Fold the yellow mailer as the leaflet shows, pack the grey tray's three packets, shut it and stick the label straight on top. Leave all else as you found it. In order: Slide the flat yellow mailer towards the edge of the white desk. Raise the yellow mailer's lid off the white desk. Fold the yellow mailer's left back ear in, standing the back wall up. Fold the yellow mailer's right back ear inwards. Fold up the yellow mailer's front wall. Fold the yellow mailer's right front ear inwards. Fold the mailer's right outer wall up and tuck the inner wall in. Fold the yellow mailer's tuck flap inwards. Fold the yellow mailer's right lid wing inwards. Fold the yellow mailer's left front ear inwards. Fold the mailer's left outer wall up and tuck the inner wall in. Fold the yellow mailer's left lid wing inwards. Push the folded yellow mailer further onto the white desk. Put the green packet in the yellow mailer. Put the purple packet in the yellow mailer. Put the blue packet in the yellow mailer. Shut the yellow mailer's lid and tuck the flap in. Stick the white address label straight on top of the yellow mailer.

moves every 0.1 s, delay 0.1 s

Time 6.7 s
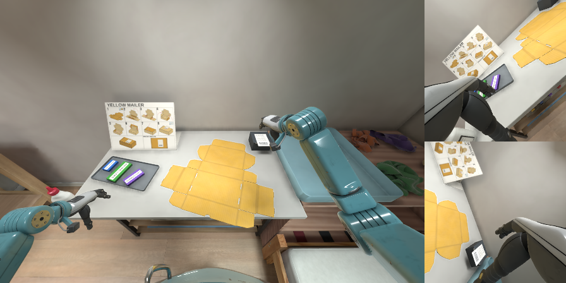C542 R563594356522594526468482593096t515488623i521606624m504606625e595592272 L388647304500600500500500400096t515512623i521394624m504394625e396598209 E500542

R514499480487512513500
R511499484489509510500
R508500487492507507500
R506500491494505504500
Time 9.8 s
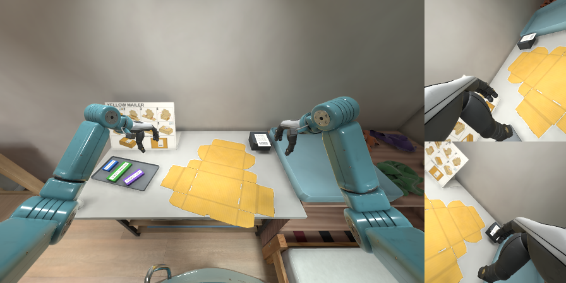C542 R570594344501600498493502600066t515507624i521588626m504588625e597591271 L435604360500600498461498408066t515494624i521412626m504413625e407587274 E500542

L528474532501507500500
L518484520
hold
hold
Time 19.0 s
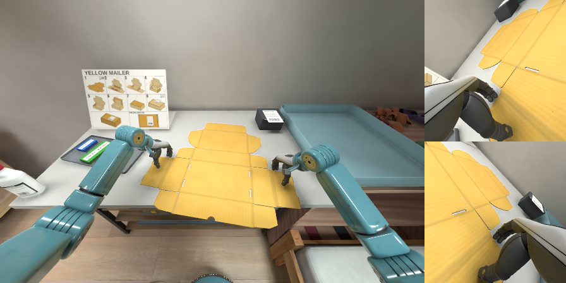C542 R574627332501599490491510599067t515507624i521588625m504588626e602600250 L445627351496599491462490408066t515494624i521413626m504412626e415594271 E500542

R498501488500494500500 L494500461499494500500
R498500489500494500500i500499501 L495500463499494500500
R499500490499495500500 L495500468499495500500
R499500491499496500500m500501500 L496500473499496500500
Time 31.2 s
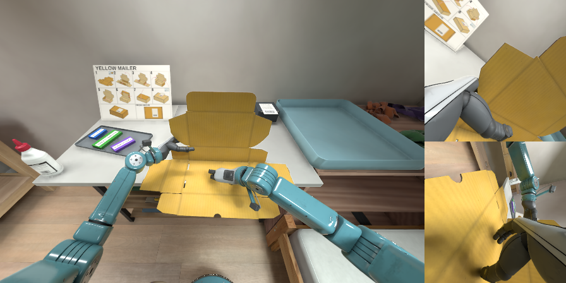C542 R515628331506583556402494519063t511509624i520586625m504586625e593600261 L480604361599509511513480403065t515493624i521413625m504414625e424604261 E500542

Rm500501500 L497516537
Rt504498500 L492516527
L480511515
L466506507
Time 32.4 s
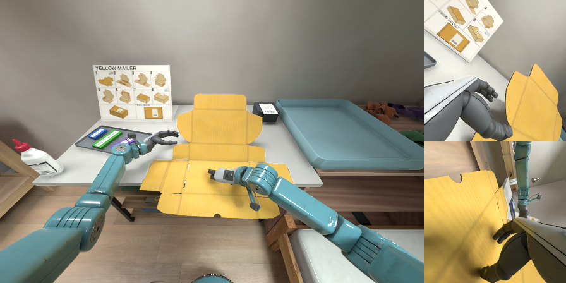C542 R515628331505583556402494519063t511509624i520586625m504587625e593600261 L458610373599510511513480403066t515493624i522413625m505412625e421595273 E500542

hold
L500502502
L500502503
hold
hold
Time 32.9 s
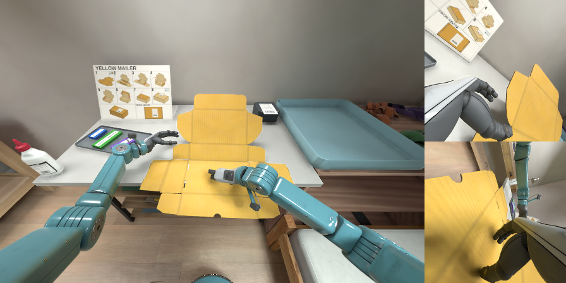C542 R515628331505583556402493519063t511509624i520586625m504587625e594600261 L458610373599510511513480403066t515493624i522413625m505412625e422595273 E500542

hold
L500504500502503510500
L500507499505507520500
L499508499507508524500
L499508499508509523500
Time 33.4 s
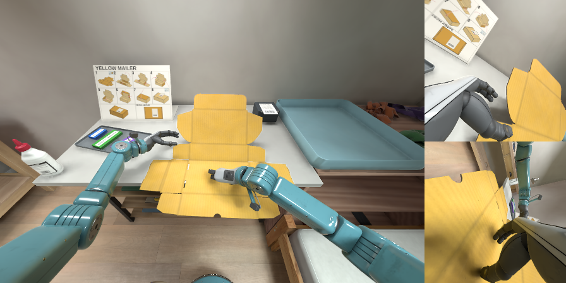C542 R515628331505583556402493519063t511509624i520586625m504587625e594600261 L458612373597523507511485402066t515493624i522413625m505412625e420593274 E500542

L499508499508510523500
L499508500507510523500
L499508500507510523500
L499508500507511523500
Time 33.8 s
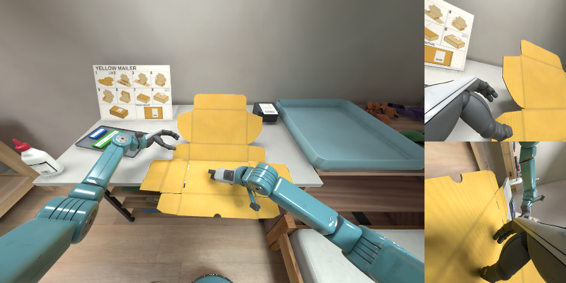C542 R515628331505583556402493519063t511509624i520586625m504587625e594600261 L457616372584554499500499400066t515493624i522413625m505412625e417590277 E500542

L498508500508512522500
L499507500508513522500
L499507499507513522500
L499507500507514522500
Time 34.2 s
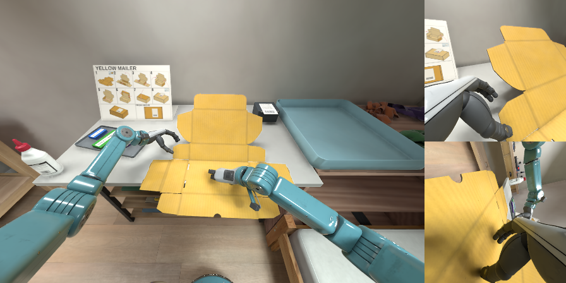C542 R515628331505583556402493519063t511509624i520586625m504587625e594600261 L455621371558581494479508403066t515493624i522413625m505412625e416585280 E500542

L498508501507514521500
L498507501507515520500
L498507500506515520500
L499507500506516520500
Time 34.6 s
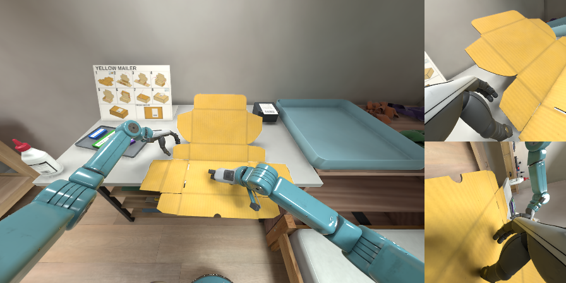C542 R515628331505583556402493519063t511509624i520586625m504587625e593600261 L453624371533594494459508409066t515493624i522413625m505412625e417582282 E500542

L499507501507517520500
L499506501506516518500
L499504501504510511500
hold
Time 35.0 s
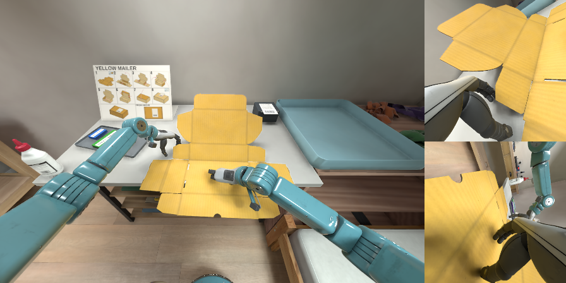C542 R515628331505583556402493519063t511509624i520586625m504587625e593600261 L452627371502600499436501423066t515493624i522413625m505412625e418579285 E500542

L500502501500500501500
L500501501
hold
L499499496500502499500t500494500i499506500m500506500
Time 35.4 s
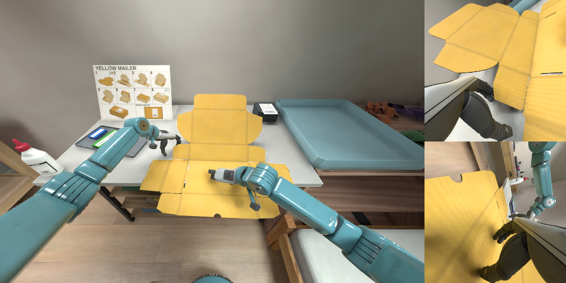C542 R515628331505583556402493519063t511509624i520586625m504587625e594600261 L451627371500600500435500424066t515493624i522413625m505412625e418579285 E500542

L497496487500505500500t500489500i499511500m500511500
L495492477499508500500t500492500i500506500m500503500e477504486
L495488471499511500500t500499500i500501500m500501500
L497487469499514500500t500498500i500503500m500504500
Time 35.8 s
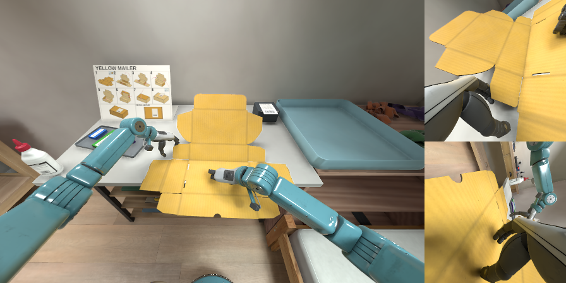C542 R515628331505583556402493519063t511509624i520586625m504587625e594600261 L450624364500600500429500430050t515485624i521420625m505419625e410581280 E500542

L499489469499516500500t500490499i500509499m500505499
L508490472499517500500t501477496i500517498m500509499
L520491476499517500500t502469492i500521496m500511498
L529493483500518500500t500507501i501496501m500499501
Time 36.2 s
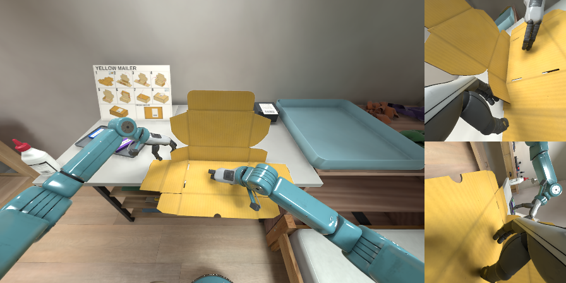C542 R515628331505583556402493519063t511509624i520586625m504587625e594600261 L451619352500600500416500445035t515476623i521428624m505424625e405581276 E500542

L532497490500519500500i501487502
L534501496499518500500i501482503
L536504501499515500500i501489501
L536508505500511500500i500498500m500499500
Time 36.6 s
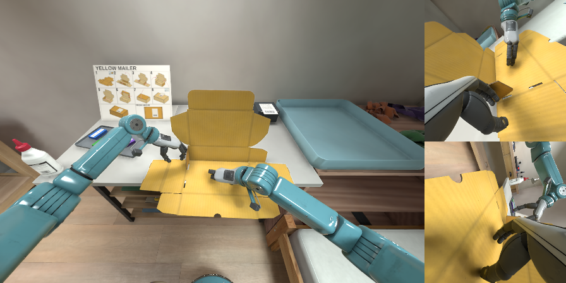C542 R515628331505583556402493519063t511509624i520586625m504587625e594600261 L463617347500600500405500469041t515480624i521423625m504425625e410581280 E500542

L533514509500507500500i500503500
L527517511
L521517510500501500500i500503500m499499500
L514514509
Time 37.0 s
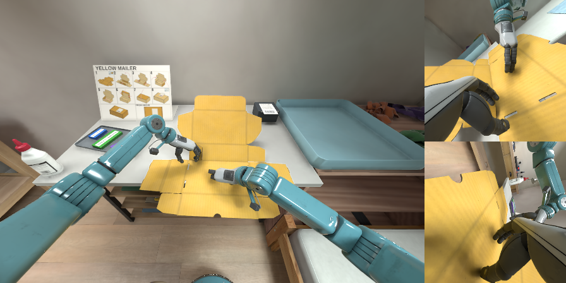C542 R515628331505583556402493519063t511509624i520586625m504587625e593600261 L477622350500600500402500480045t515483624i522422626m504424625e422581285 E500542

L508510507
L504506505
Lm500497501
Lm500495501
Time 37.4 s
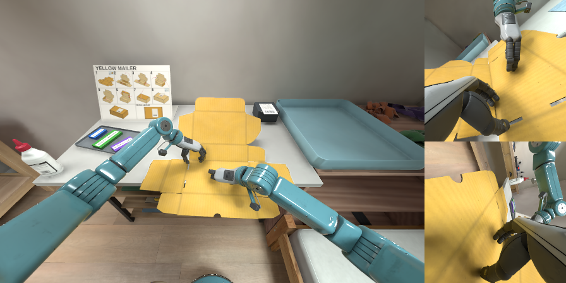C542 R515628331505583556402494519063t511509624i520586625m504587625e594600261 L482626352500600500402500480043t515483624i522424626m504427624e427581287 E500542

Lm500494502
L500502500m500493502
L499500498m500492502
L497493489m500492502
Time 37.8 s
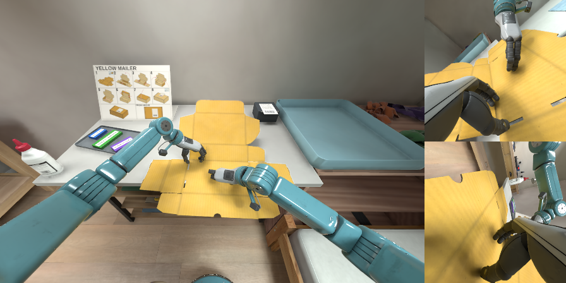C542 R515628331505583556402493519063t511509624i520586625m504587625e594600261 L482626352500600500402500480043t515483624i522424626m504426624e427581287 E500542

L494482473
L487479462500502500500
L477486460499506500500m500502500
L478494470499507500500m500504500
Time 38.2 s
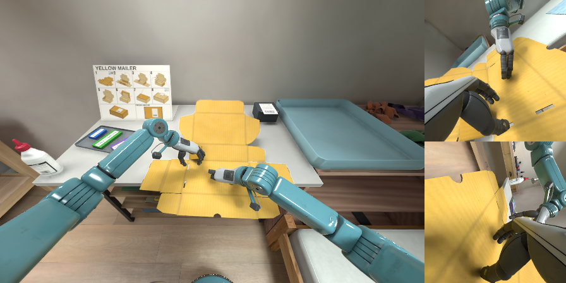C542 R515628331505583556402494519063t511509624i520586625m504587625e593600261 L478619340500600501402500482047t515483624i522424626m504419626e414584279 E500542

L488499485m500504499
L497500497
hold
hold
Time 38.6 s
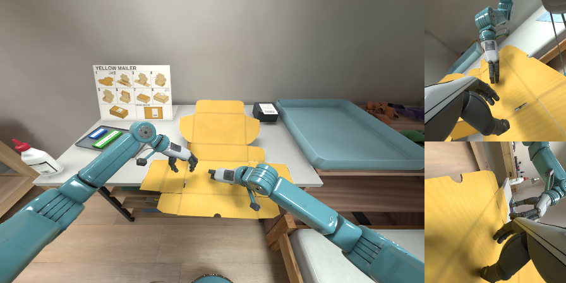C542 R515628331505583556402493519063t511509624i520586625m504587625e593600261 L473618334500600501401500487045t515483624i522424626m504423625e410585277 E500542

hold
hold
hold
L500495517500504500500t500495500i500506500m500505500
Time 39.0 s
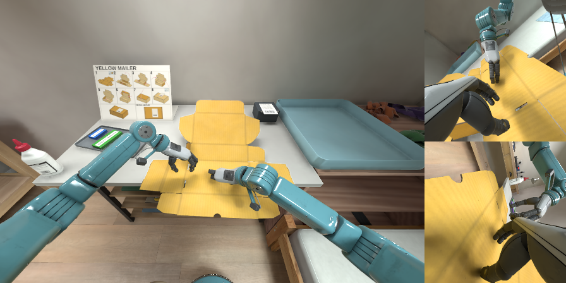C542 R515628331505583556402494519063t511509624i520586625m504587625e593600261 L473618334500600500401500487044t515483624i522424626m504423625e410585277 E500542

L500490532500507500500
L501492535499506500500t500495500i500506500m500505500
L501498530t500496500i500506500m500505500
L501500524t500496500i500506500m500505500
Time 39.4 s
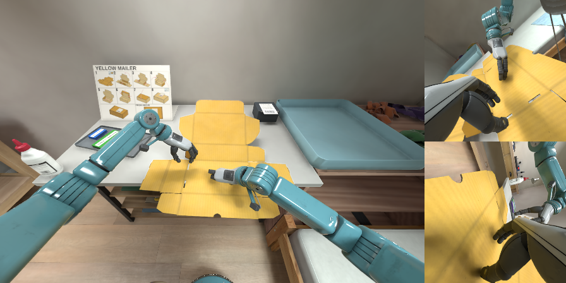C542 R515628331505583556402494519063t511509624i520586625m504587625e593600261 L473615346500600499400500495032t516478625i522431626m504429625e419578286 E500542

L501501518t500496500i500506500m500505500
L500501510t500495500i500506500m500505500
L500501504t500495500i500506500m500505500
Lt499495500i500507500m500505500
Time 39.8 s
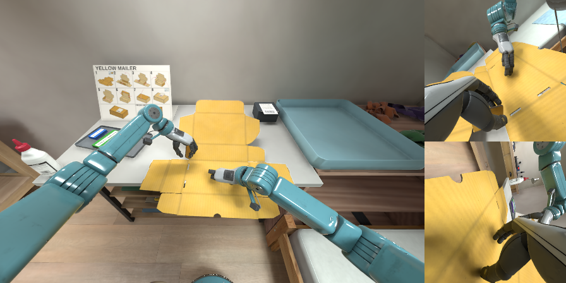C542 R515628331505583556402494519063t511509624i520586625m504587625e593600261 L473615351500600499400500494020t516472625i522438626m504436625e423575289 E500542

Lt499495500i500507500m500505500
Lt500495500i500507500m500505500
Lt500495500i500507499m500505500
Lt500495500m500505500
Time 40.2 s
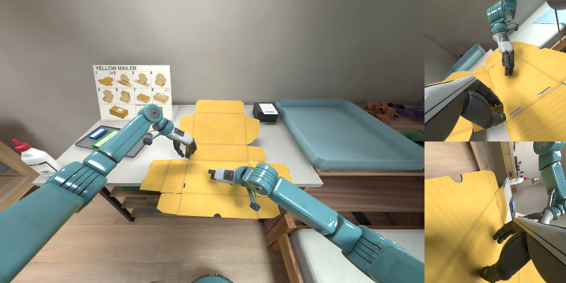C542 R515628331505583556402494519063t511509624i520586625m504587625e593600261 L474615351500600500400500494007t515466625i522447626m504442625e423575289 E500542

Lt500495500m500505500
Lt500494500m500505500
Lt500498499m500500499
Lt501494498i499504499m500501499
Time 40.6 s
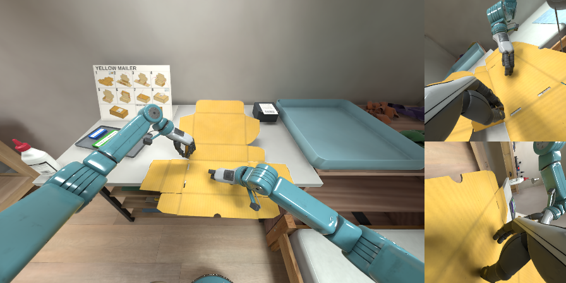C542 R515628331505583556402494519063t511509624i520586625m504587625e593600261 L474615351500600500400500494001t515463625i522448625m504446626e423575289 E500542

Lt501489496i499507497m500503498
Lt501487495i499509496m500504498
L501502500500499500500
L504505495500496500500t501487495i499509496m500504498
L507509489500492500500t501487496
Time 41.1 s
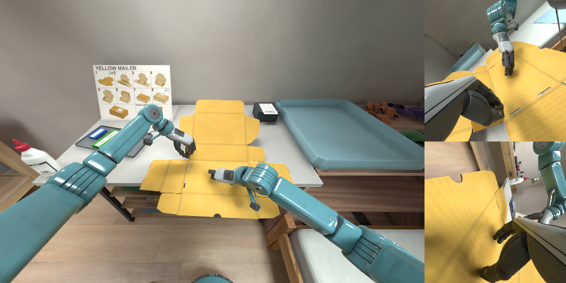C542 R515628331505583556402494519063t511509624i520586625m504587625e593600261 L474615351500600500400500493000t515462624i522450625m504446625e423575289 E500542

L508513487500490500500i498509497
L509516488500488500500e489515486
L510518491499485500500
L510519494499482500500
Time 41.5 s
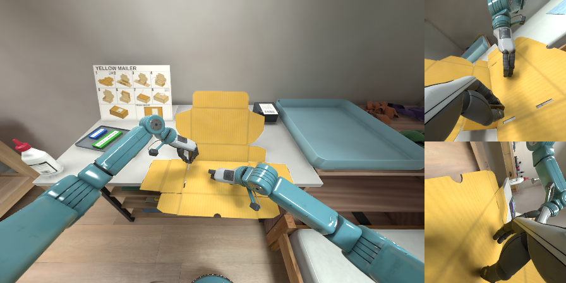C542 R515628331505583556402494519063t511509624i520586625m504587625e593600261 L478620346500600501403500478000t515462624i521449626m504447624e418581284 E500542

L508519496499484500500
L505519498499487500500i500511495m501503500
L503519500499491500500
L501518501499495500500
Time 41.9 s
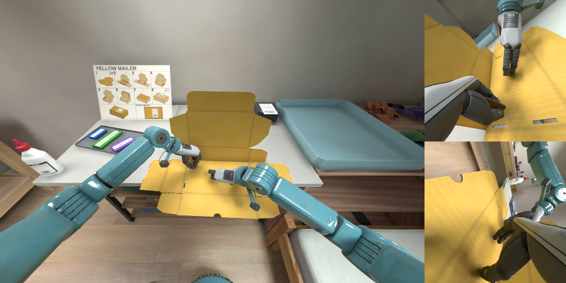C542 R515628331505583556402494519063t511509624i520586625m504587625e593600261 L481626344500600500409500458000t515461624i521449626m504447624e417587279 E500542

L500517501499497500500
L500517501
L500518501i498509497m500502499
hold
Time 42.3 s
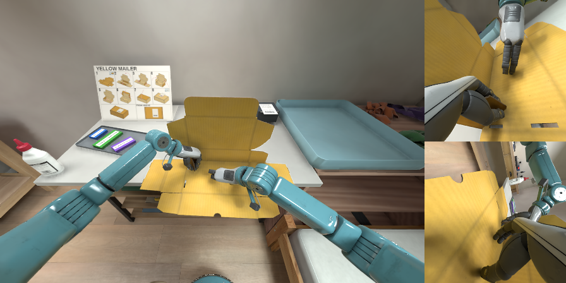C542 R515628332506583556402494519063t511509624i520587625m504587625e594600262 L482628344500600501411501454000t515462624i522449625m505448625e418589278 E500542

L499518501499500500500
hold
hold
L498518502494500497500
L498518503488500494500
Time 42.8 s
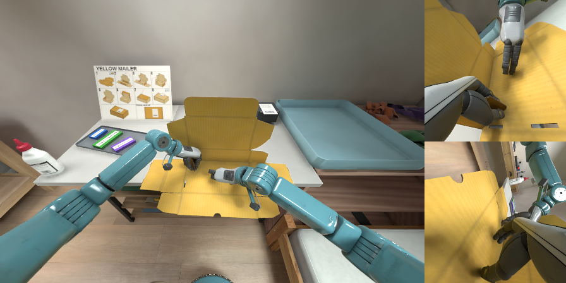C542 R515628332506582556402494519063t511509624i520587625m504587625e593600262 L482628344502600498411501454000t515462624i521449626m505448624e418588279 E500542

L498518504485500493500
L498518503486500494500
L498518502491500496500
hold
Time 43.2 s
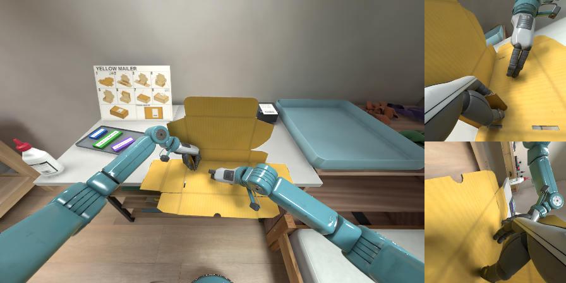C542 R515628331506583556402494519063t511509624i520587625m504587625e593600261 L481628345510598482411501454000t515463624i521449626m505448623e422586282 E500542

L499518500
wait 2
L499518500494500498500
L498518500491500496500
L498518500492500497500
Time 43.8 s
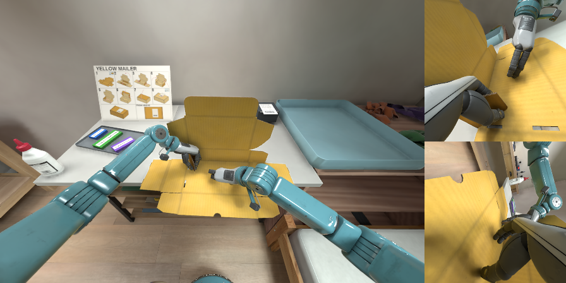C542 R515628331506582556402494519063t511509624i520587625m504587625e593600261 L481628345511597480411501454000t515463624i521449626m505449623e423585283 E500542

hold
hold
R501507500493506500500
R501505498488512502500
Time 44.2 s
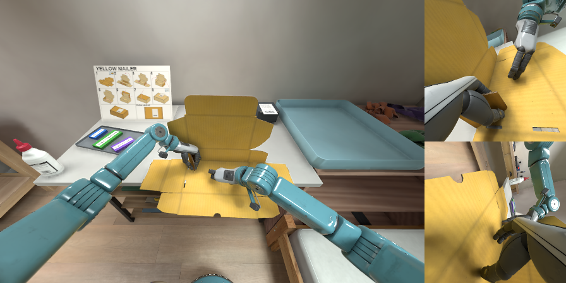C542 R515628331506583556402494519063t511509624i520587625m504587625e593600261 L481628345514596476411501454000t515462624i521449626m505449623e424585284 E500542

R500503497485514503500
R501501497485514503500
R502499498486515504500
R504498499487515504500
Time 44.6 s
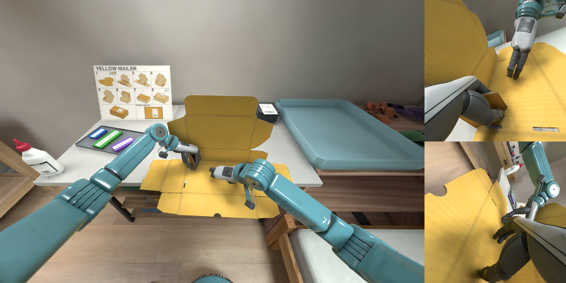C542 R515628329511591539407495537065t512508624i520588626m504587625e589601263 L481628345514596476411501454000t515462624i521449626m505449623e424585284 E500542

R505496499487514505500t502499500
R506495500487514505500
R508496500488514505500t500499500
R510496500488513504500
